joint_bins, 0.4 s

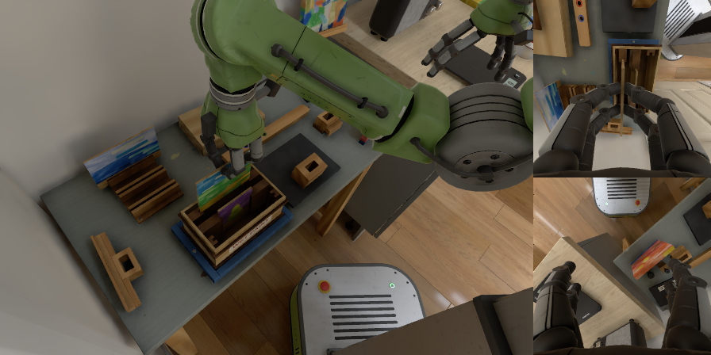R joints -32 -32 84 59 122 145 64, 389 -5 242, 0 0 -100, 0 100 0, 126, tips 18 -74 147, 18 74 147, -18 74 147, -18 -74 147. L joints 72 -46 72 82 128 138 96, 172 472 188, 0 0 -100, -77 -64 0, 0, tips 18 7 146, 18 -7 146, -18 -7 146, -18 7 146. Torso joints 827. Base. Camera -157 474 649, 54 -11 -83, -4 -99 11

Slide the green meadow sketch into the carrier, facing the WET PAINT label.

128 128 128 128 128 128 128 255 128 128 128 128 128 128 128 128 128 128 128 128 128 129 126 128 129 126 130 0 128 128 128 128 128 128 128 128 128 128 128 128 128 128 128 128
